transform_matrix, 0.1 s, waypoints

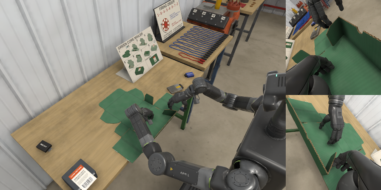R 464 -149 880, -4 -3 -100, 87 50 -5, 66, tips 15 6 124, 20 86 126, 4 89 126, -12 88 122, -27 90 109. L 584 14 817, 3 -1 -100, 1 100 -1, 80, tips 15 1 125, 21 -95 125, 4 -94 125, -12 -95 122, -28 -95 107. Base. Camera 152 605 1796, 43 -56 -71, -79 -61 0
right matrix: -0.497 0.867 -0.041 0.464 0.868 0.496 -0.027 -0.149 -0.003 -0.049 -0.999 0.880; gripper: 0.066; thumb: 0.015 0.006 0.124; index: 0.020 0.086 0.126; middle: 0.004 0.089 0.126; ring: -0.012 0.088 0.122; little: -0.027 0.090 0.109
left matrix: -1.000 0.013 0.026 0.584 0.013 1.000 -0.009 0.014 -0.026 -0.009 -1.000 0.817; gripper: 0.080; thumb: 0.015 0.001 0.125; index: 0.021 -0.095 0.125; middle: 0.004 -0.094 0.125; ring: -0.012 -0.095 0.122; little: -0.028 -0.095 0.107
base: 0.000 0.000 0.000

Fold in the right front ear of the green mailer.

right matrix: -0.503 0.857 -0.110 0.431 0.864 0.499 -0.067 -0.108 -0.002 -0.129 -0.992 0.868; thumb: 0.014 0.006 0.124; index: 0.021 0.088 0.125
left matrix: -1.000 0.012 -0.001 0.579 0.012 1.000 0.000 0.016 0.001 0.000 -1.000 0.795; gripper: 0.079; thumb: 0.017 -0.005 0.124; index: 0.021 -0.094 0.125; middle: 0.004 -0.105 0.126; little: -0.028 -0.096 0.107
base: 0.000 0.001 0.000
